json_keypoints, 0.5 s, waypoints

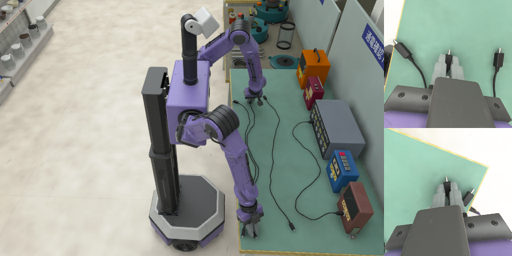R 335 -503 18, 21 -33 -92, -85 -53 0, 12. L 364 315 17, -7 39 -92, 98 19 0, 12. Base. Camera 165 -1091 1204, -7 70 -71, 100 8 -2
{"right": {"points": [310.1, -463.9, 128.5, 348.9, -494.9, 18.1, 322.0, -511.8, 18.0]}, "left": {"points": [372.4, 268.6, 127.7, 379.5, 317.8, 17.3, 348.3, 311.8, 17.2]}, "base": [0.0, 0.0, 0.000]}

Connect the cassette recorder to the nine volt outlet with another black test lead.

{"right": {"points": [318.5, -456.9, 142.8, 352.5, -490.8, 32.4, 335.6, -501.6, 32.3]}, "left": {"points": [381.3, 258.3, 146.5, 383.5, 306.2, 36.0, 363.8, 302.8, 36.0]}, "base": [-0.1, 0.0, 0.000]}
